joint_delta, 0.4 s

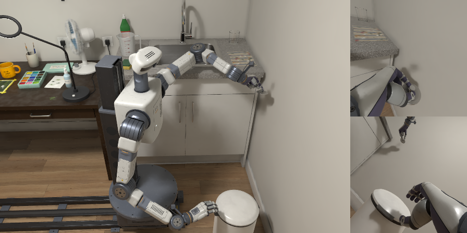R joints -12 12 6 78 122 -51 -120, 463 -203 426, 62 47 -62, 47 41 78, 50, tips 15 15 125, 21 79 126, 4 80 125, -12 80 122, -28 82 109. L joints 120 52 -113 104 -128 83 -23, 666 340 908, 76 -13 -64, -9 -99 9, 5, tips 17 -34 124, 15 -63 125, 6 -45 63, -10 -43 56, -22 -42 50. Torso joints 438. Base. Camera 501 -1208 1766, -18 79 -58, 98 22 -1

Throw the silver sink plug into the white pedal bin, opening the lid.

R576436492310534428299501t500500500i500500500m500501500r500500500l500501500 L500500500501500500500495t500481493i503519493m500500500r500500500l500500500 B500500500
